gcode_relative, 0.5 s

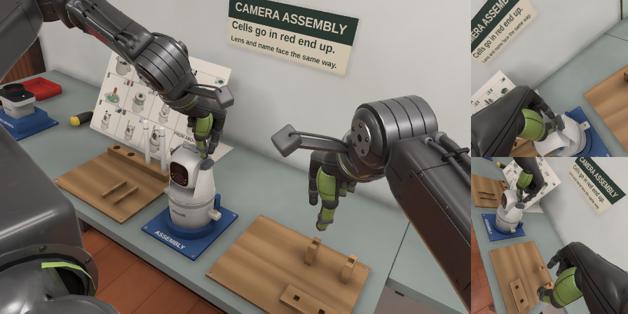R 437 -162 237, 0 -1 -100, 68 73 0, 24, tips 15 20 125, 15 74 126, 6 44 74, -10 41 66, -21 39 59. L 445 99 208, -1 0 -100, -98 -22 1, 0, tips 15 -37 125, 16 -56 125, 6 -43 74, -10 -40 66, -21 -39 59. Base. Camera 26 -361 608, 61 56 -55, 71 -70 7

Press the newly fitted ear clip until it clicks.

T1 G91 G1 X-0.3 Y-0.1 Z0.1 A0.0 B0.0 C0.0 S24.0
T2 G91 G1 X-0.5 Y-0.3 Z-0.8
